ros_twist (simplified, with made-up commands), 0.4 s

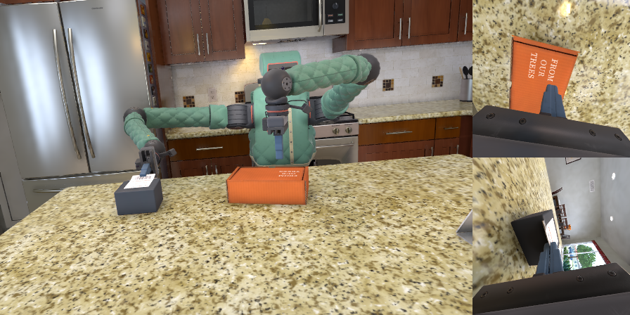R 911 -467 996, 97 15 -17, 17 2 98, 0. L 953 -12 1056, 0 0 -100, 99 -13 0, 0. Base. Camera 1951 -3 1307, -96 -14 -24, -12 99 -8

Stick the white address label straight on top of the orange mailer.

right_twist: {linear: {x: -0.008, y: 0.000, z: 0.028}, angular: {x: 0.00, y: 0.00, z: 0.00}}
right_gripper: {position: 0.000}
left_twist: {linear: {x: 0.001, y: 0.000, z: -0.001}, angular: {x: 0.00, y: 0.00, z: 0.00}}
left_gripper: {position: 0.000}
cmd_vel: {linear: {x: 0.000, y: 0.000}, angular: {z: 0.000}}
